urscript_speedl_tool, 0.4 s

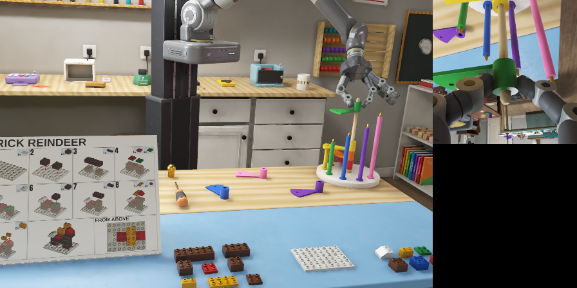R 523 301 1600, -2 83 -56, 99 -7 -14, 20, tips 0 -23 175, 30 126 156, 0 21 177, -30 126 155. Base. Camera 1311, 1 29 96, 100 -5 0

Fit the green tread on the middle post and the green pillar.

speedl(in_tool([0.096, -0.013, 0.142, 0.00, 0.00, 0.00]), a=5)
rq_move(246)
set_thumb([0.000, 0.000, 0.000])
set_index([0.000, 0.000, 0.000])
set_middle([0.000, 0.000, 0.000])
set_ring([0.000, 0.000, 0.000])
set_base([0.000, 0.000, 0.000])
